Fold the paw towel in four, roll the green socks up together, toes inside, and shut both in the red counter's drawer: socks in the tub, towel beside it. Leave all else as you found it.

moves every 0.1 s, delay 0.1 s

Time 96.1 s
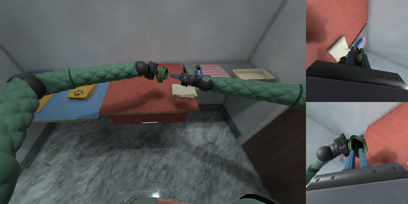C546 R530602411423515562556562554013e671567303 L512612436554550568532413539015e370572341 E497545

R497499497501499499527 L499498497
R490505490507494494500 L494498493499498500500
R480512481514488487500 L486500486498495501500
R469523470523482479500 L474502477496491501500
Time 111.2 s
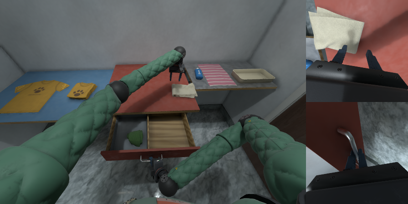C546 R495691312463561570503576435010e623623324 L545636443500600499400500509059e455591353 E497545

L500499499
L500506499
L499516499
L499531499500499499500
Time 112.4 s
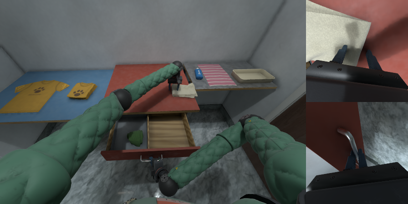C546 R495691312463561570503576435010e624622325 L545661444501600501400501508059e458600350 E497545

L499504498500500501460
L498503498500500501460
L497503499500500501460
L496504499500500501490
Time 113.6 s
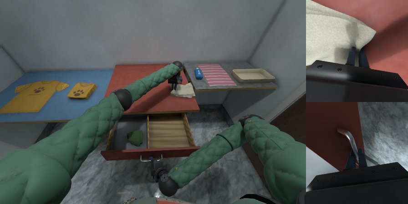C546 R495690312463561570503576435010e623622325 L546661444501600501400501509012e459600350 E497545

L497504498500500501494
hold
hold
L499495498
L502485498
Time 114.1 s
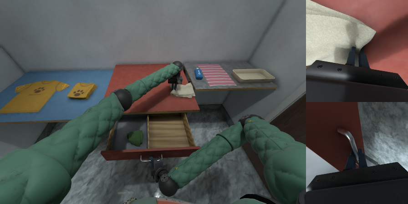C546 R495690312463561570503576435010e624622325 L546661444501600501400501509011e459600350 E497545

L507470498
L511457497
L512448493500499500500
L513447488500498499500e508477507
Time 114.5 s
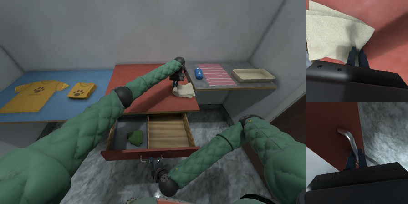C546 R495690311463561570503576435010e623622324 L548652443500600501400500509011e460596351 E497545

L513448482499496499500
L512449478499495500500
L512450473499495500500
L511451470500495500500
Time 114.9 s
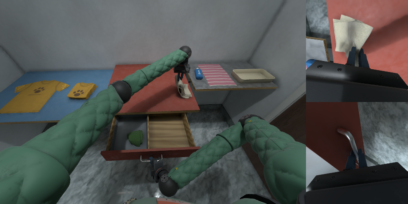C546 R495691312463561570503576435010e623623324 L554631437501600501400501505011e458590353 E497545

L508458465500495500500
L504464460500495500500e488492504
L497476454e473485507
L490485451499498500500e463478509
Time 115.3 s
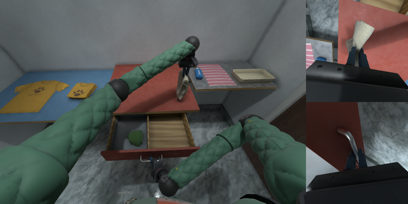C546 R495691312463561570503576435010e623623325 L557614423500600502400501498011e454588355 E497545

L486495447e458476508
L484500444e459482505
L483503444e465496500
L484505444e468496499
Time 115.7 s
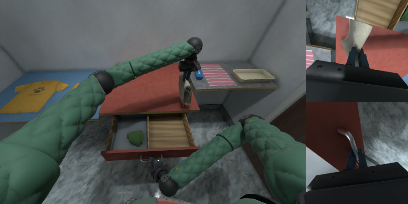C546 R495691312463561570503576435010e624622325 L553611403500600502400500497011e436579358 E497545

L484506445e471495499
L485508446499499500500
L487515451
L490523456
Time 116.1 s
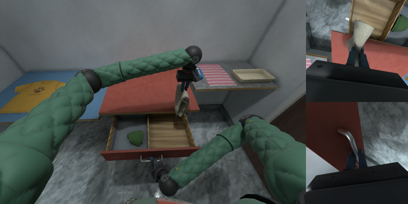C546 R496691312462561570503576435010e624622325 L546614381501600502400501497011e424578358 E497545

L494531465
L497537471
L499542476e496525492
L500542480
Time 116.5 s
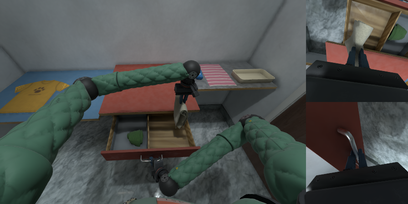C546 R496691312462561570503576435010e624622325 L544626367500600501400500497011e420587355 E497545

L500532485
L500523488
L499511493
hold
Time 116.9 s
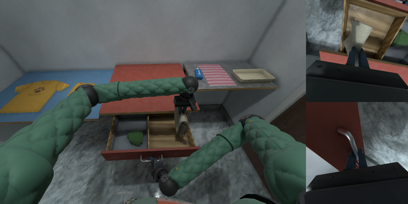C546 R496691312463561570503576435010e624622325 L544640360500600501400500497011e419595352 E497545

hold
hold
L500498499500499500500
hold
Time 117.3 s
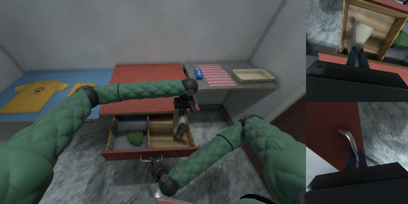C546 R496691312463561570503576435010e624622325 L544642360500600501400500497011e418596352 E497545

hold
hold
hold
hold
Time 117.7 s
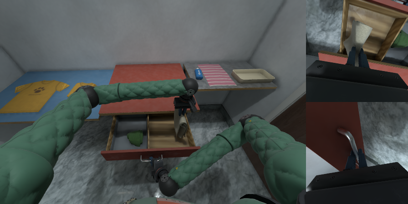C546 R496691312463561570503576435010e624622325 L544641360500600501400500496011e419596352 E497545

hold
hold
hold
L498508499500499499500
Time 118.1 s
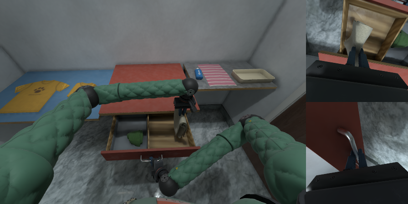C546 R496691312463561570503576435010e624622325 L544641360500600501400500496011e419596352 E497545

L497518499500499498500
L495529499500499497500
L494535499500499496500e488520489
L490538498500499495500e481522487
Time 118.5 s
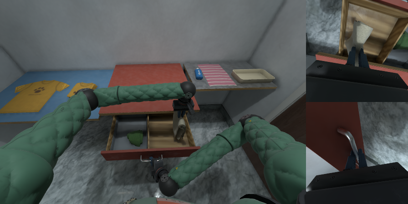C546 R496691312463561570503576435010e624622325 L543648360502600500400502496011e417600350 E497545

L485537497500499493500e474524483
L479533498500499491500e465525479
L476529498501500489500e460523477
L473529498501500489500e457522474
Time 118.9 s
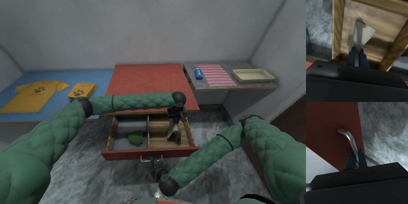C546 R496691312463561570503576435010e624622325 L537664360511599500401511495011e407609344 E497545

L472528497501500489500e458520473
L472528497501500489500
L472527497501500490500
L473525497500500491500
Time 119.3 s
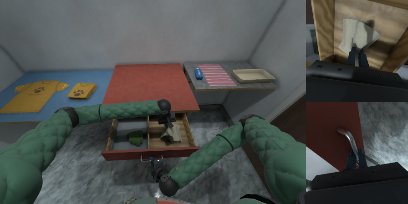C546 R496691312463561570503576435010e624622325 L526676359525597501403525496011e390617334 E497545

L474525497500500491500
L477523498501500491500
L479520498501500492500
L482517498500500494500
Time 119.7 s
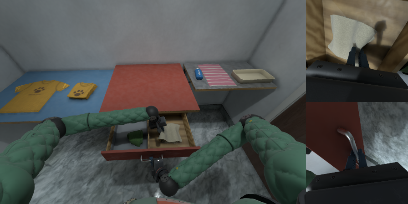C546 R496691312463561570503576435010e625622325 L516687359537593501407537496011e376622323 E497545

L486513498500500496531e487502489
L493506499
hold
hold
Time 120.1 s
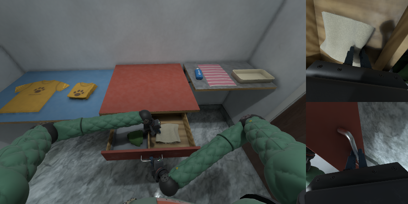C546 R496691312463561570503576435010e625622325 L510693359542591501409542496030e369624317 E497545

L501499499
hold
hold
L498490499
L494479499
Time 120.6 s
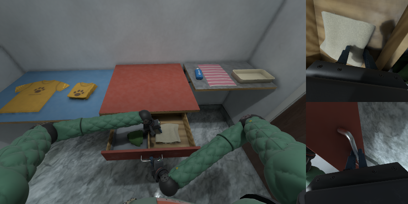C546 R496691312463561570503576435010e625622325 L510693359542591501409542496042e369624317 E497545

L490463500
L487452500500500502500
L487444504500500505500e492470515
L490444506499500508500e499466522
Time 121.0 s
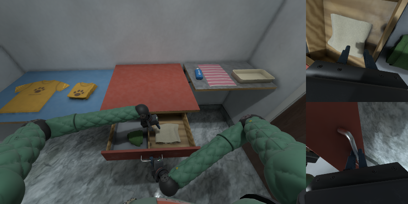C546 R496691312463561570503576435010e625622325 L505677359541591502409541496042e365618318 E497545

L493443509499500510500e505465526
L494443509499500511500e509466527
L494443510500500511500e510464527
L494446508499500510500
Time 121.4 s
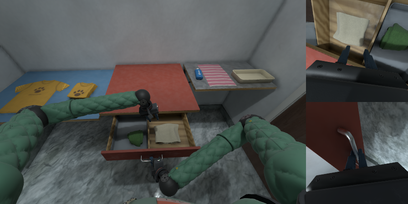C546 R496691312463561570503576435010e625622325 L502655363528596501404528495042e365604327 E497545

L495455506499501509500
L496469504499501506500
L499484502500500503500
hold
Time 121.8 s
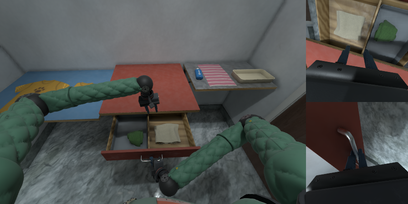C546 R496691312463561570503576435010e625622325 L499639366518598500402518496042e368592334 E497545

hold
hold
hold
L504505495503500502500
L507513490508500503503
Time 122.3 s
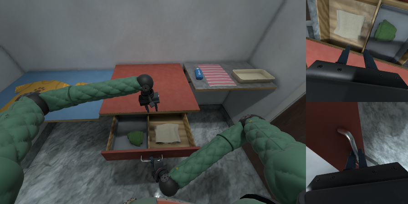C546 R496691312463561570503576435010e625622325 L500639366518598501402518496042e368592335 E497545

L512521485513499505500
L515527482516499507500
L517529480517499507500e523514508
L517529479518499507504e526515508
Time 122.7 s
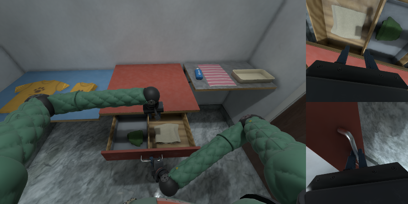C546 R496691312463561570503576435010e625622325 L505649360510598519401511498045e373595336 E497545

L516529479518498507500e529518507
L516527480518498507500
L514523482515499506500
L510515487511500504500
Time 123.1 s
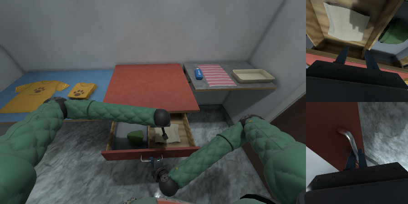C546 R496691312463561570503576435010e624622325 L511661352501590543400502497049e385603339 E497545

L505508492506500502500
hold
hold
L500498499
L501498498
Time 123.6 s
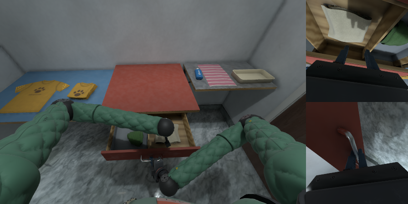C546 R496691312463561570503576435010e624622325 L513664350498587550400500497049e390607340 E497545

L506499494496500500500
L511499488491500500500
L516499483487500500500e513505503
L519499480484500499500e515506503
